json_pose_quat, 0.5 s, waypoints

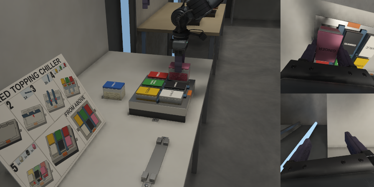R 255 -194 296, 0 0 -100, 0 100 0, 94. L 53 336 140, 0 0 -100, 16 99 0, 56. Base. Camera 58 1447 594, 13 -87 -47, -99 -14 -2
{"right": {"position": [0.255, -0.194, 0.296], "rotation": [0.000, 0.000, 1.000, 0.000], "gripper": 0.094}, "left": {"position": [0.053, 0.336, 0.140], "rotation": [0.000, -0.082, -0.997, 0.002], "gripper": 0.056}, "base": [0.000, 0.000, 0.000]}

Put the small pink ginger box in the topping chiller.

{"left": {"position": [0.054, 0.336, 0.099], "rotation": [0.000, -0.082, -0.997, 0.001], "gripper": 0.046}}
